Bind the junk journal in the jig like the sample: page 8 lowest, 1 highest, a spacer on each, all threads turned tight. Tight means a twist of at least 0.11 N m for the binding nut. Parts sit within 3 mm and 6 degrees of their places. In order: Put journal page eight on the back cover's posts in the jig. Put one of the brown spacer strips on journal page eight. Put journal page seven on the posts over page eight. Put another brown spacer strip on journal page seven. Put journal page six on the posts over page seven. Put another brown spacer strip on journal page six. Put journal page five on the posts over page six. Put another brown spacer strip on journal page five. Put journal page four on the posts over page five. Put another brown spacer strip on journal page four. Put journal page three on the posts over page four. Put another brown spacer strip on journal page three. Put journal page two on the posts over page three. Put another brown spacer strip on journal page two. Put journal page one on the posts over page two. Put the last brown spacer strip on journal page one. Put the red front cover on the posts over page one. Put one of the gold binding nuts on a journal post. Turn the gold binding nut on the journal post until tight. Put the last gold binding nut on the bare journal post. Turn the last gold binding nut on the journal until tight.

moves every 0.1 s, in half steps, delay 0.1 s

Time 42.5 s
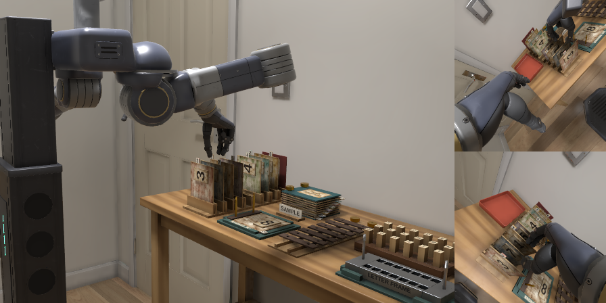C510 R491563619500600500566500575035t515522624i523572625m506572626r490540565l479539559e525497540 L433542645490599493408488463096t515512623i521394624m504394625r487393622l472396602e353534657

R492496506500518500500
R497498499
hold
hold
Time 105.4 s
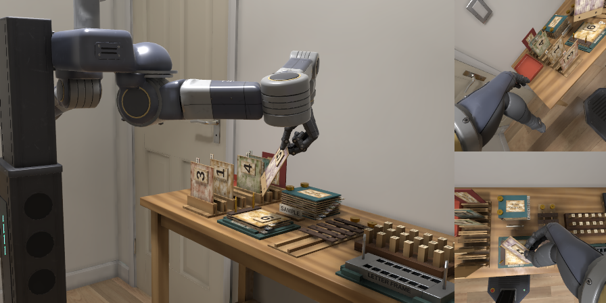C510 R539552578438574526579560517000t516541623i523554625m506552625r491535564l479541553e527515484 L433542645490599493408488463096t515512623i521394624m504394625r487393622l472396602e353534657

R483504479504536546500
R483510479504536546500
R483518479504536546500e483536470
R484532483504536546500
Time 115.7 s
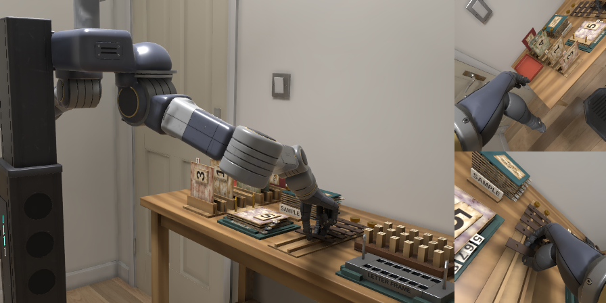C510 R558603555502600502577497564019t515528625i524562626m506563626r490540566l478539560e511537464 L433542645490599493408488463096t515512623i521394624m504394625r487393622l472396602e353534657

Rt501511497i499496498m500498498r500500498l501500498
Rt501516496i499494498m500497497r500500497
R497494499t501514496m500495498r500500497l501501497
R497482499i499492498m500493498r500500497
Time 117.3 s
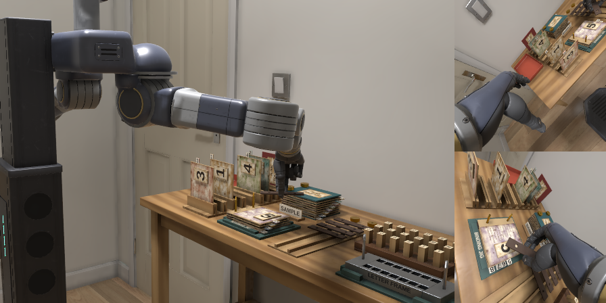C510 R536580575500600502510498599017t515530624i524562626m506563626r490542557l478542552e520524472 L433542644490599493408488463096t515512623i521394624m504394625r487393622l472396602e353534657

R446500547500446500500e529518557
R446498547500444500500
R447500549500444500500
R447500549500446500500
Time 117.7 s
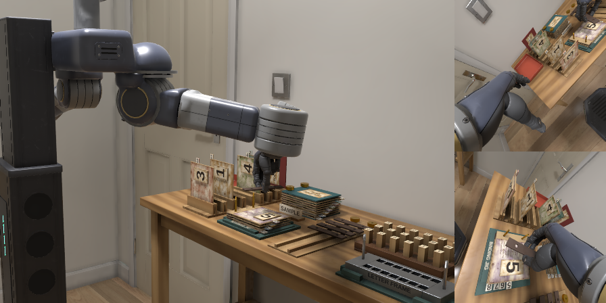C510 R524580586499600502469498595017t515530624i524562626m506563626r490542556l478542551e526528484 L433542645490599493408488463096t515512623i521394624m504394625r487393622l472396602e353534657

R453502542500452500500e518510568
R461504532502464499500e512504560
R475506519503476501500
R490508507
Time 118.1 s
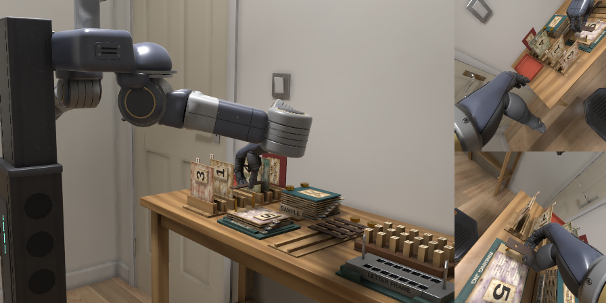C510 R513581596499600502435497576017t515530624i524562626m506563626r490543556l478542551e530531501 L433542645490599493408488463096t515512623i521394624m504394625r487393622l472396602e353534657

R498508501500498500500
R499508498
R499506498
hold
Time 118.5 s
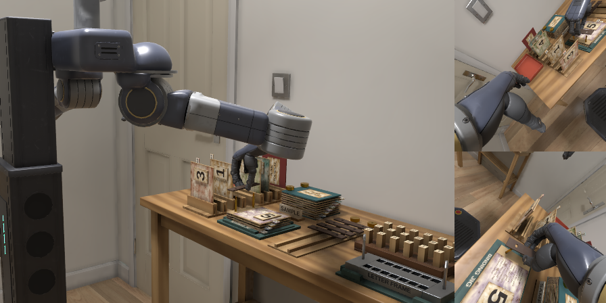C510 R513583597498600502433497574017t515530624i524562626m506563626r490543556l478542551e530532502 L433542645490599493408488463096t515512623i521394624m504394625r487393622l472396602e353534657

hold
hold
Rt502513496r500499502
hold
Rr500499503
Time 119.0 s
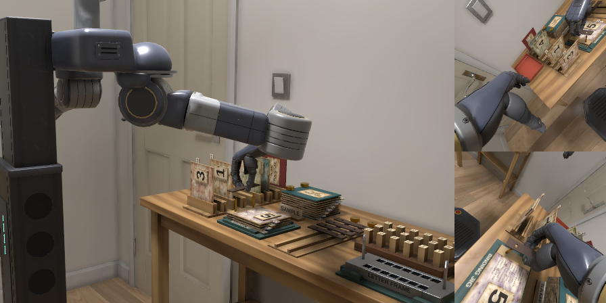C510 R513583597498600502434497575017t515530624i524562626m506563626r490542557l478542551e530532502 L433542645490599493408488463096t515512623i521394624m504394625r487393622l472396602e353534657

hold
Rr500499502
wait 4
R499502498496502495500
R499502498491506493500
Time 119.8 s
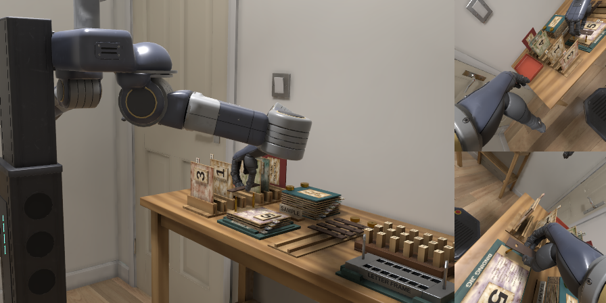C510 R513583597499600502434498575017t516530624i524562626m506563626r490540560l478542551e530532502 L433542645490599493408488463096t515512623i521394624m504394625r487393622l472396602e353534657

R499504498487508490500
R497506499486508488500
R499508498489508489500
R498510496492506492500
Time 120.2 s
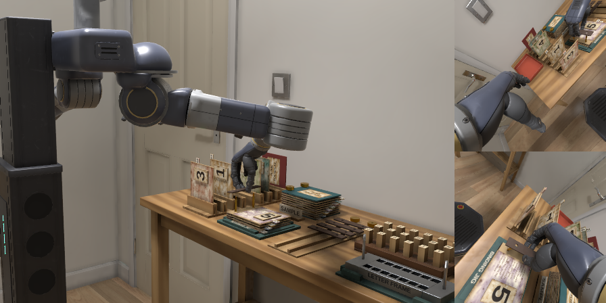C510 R513584596505600493438509578017t516530624i524562626m506563626r490540560l478542551e531528505 L433542645490599493408488463096t515512623i521394624m504394625r487393622l472396602e353534657

R498508496496504495500e502488510
R499508498e501492508
R499508498
R499510498500500500500
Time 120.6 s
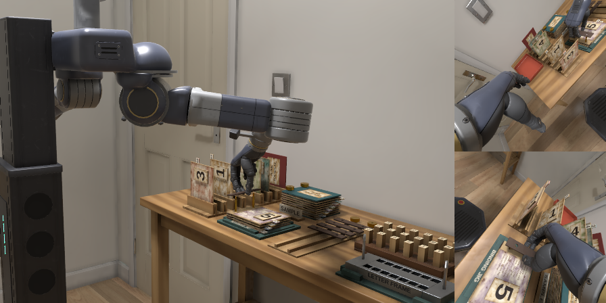C510 R513587596509599489441514579017t516530624i524562626m506563626r490540560l478542551e532525506 L433542645490599493408488463096t515512623i521394624m504394625r487393622l472396602e353534657

R499510498
R497508499
R497508499
R499508498
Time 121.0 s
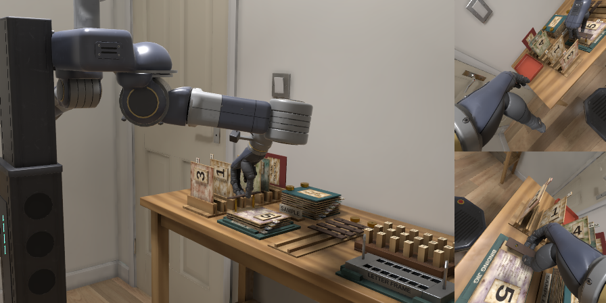C510 R513589596509599489441514579017t516530624i524562626m506563626r490540560l478542551e532526507 L433542645490599493408488463096t515512623i521394624m504394625r487393622l472396602e353534657

R499508498
R499508498
R499510498503500503500
R500514496507500506500
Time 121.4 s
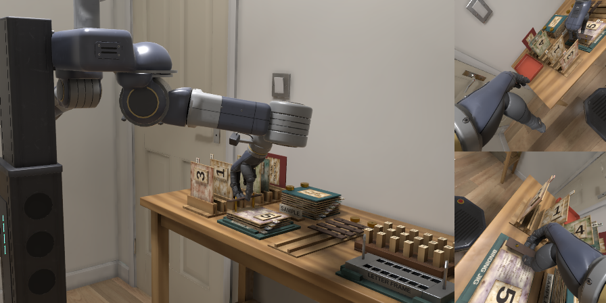C510 R513591596509599488441514579017t516530624i524562626m506563626r490540560l478542551e532527507 L433542645490599493408488463096t515512623i521394624m504394625r487393622l472396602e353534657

R502520495512500508500
R502524495513500510500
R502518495510500509500
R500510496507500506500
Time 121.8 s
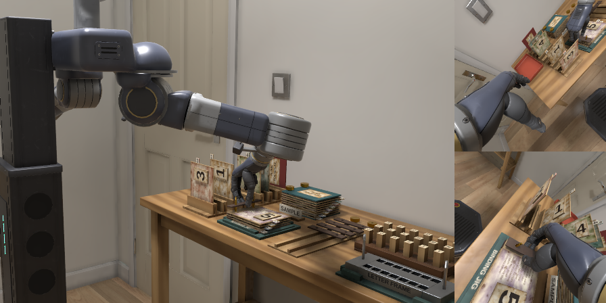C510 R514596596502600497440504580017t516530624i524561626m506562626r490540560l478542551e529536502 L433542645490599493408488463096t515512623i521394624m504394625r487393622l472396602e353534657

R499504498
R499502498
hold
hold
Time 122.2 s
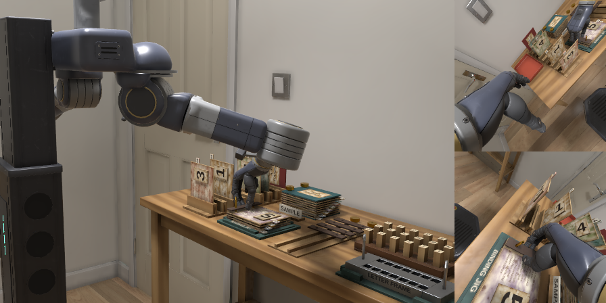C510 R514597596500600499440501580017t516530624i524561626m506562626r490540560l478542551e529537501 L433542645490599493408488463096t515512623i521394624m504394625r487393622l472396602e353534657

Rt501510497i499494498m500495498r500499501
Rt500503499i500498499m500498499r500499500
Rt500499500i500501500m500501500r500501500
Rt500498500i500502500m500502500r500501500
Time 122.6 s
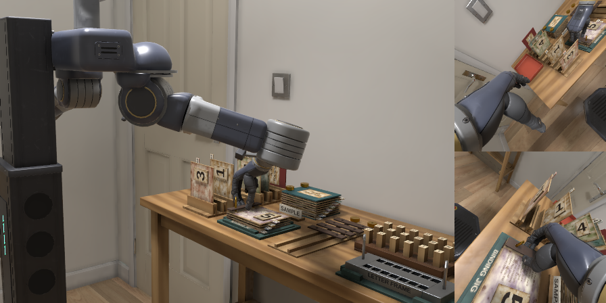C510 R514597596500600499440501580019t515528624i524562626m507563626r490540560l478542551e529537501 L433542645490599493408488463096t515512623i521394624m504394625r487393622l472396602e353534657

Rt500497500i500503500m500503500
Rt500496500i500504500m500504500
Rt500491500i500509500m500507500r500500502l501499504
Rt500491501i500507500l500499503
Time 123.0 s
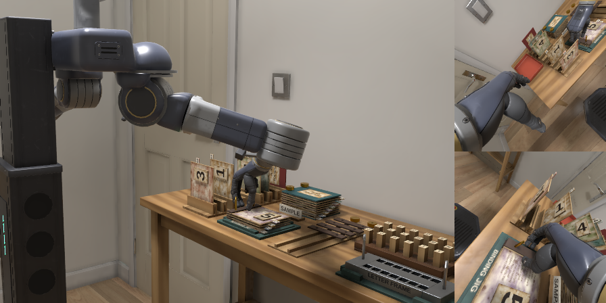C510 R514597596500600499440501580026t515526624i524566626m507567626r490541560l478541551e529537501 L433542645490599493408488463096t515512623i521394624m504394625r487393622l472396602e353534657

Rt500492501r500500502l501498505
Rt500495500r500500502l500499503
Rr500500502l500500503
Rr500500502l500500503
